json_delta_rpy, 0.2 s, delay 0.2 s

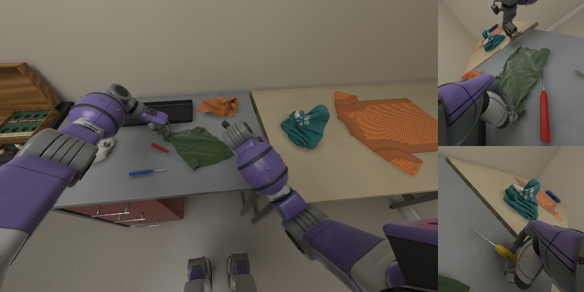R 448 -174 827, 0 1 -100, 34 -94 0, 4, tips 18 33 107, 18 58 108, 6 44 63, -10 43 55. L 584 203 832, 0 0 -100, -3 100 0, 0, tips 16 -41 123, 18 -54 124, 7 -45 63, -10 -43 56. Base. Head -5 55. Camera 142 -6 1342, 57 -5 -82, -9 -100 0

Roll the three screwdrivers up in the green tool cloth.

{"right": {"position": {"x": 0.2, "y": -5.8, "z": -7.8}, "rotation": {"roll": 0.4, "pitch": 0.1, "yaw": -4.8}, "grip": 0.00}}
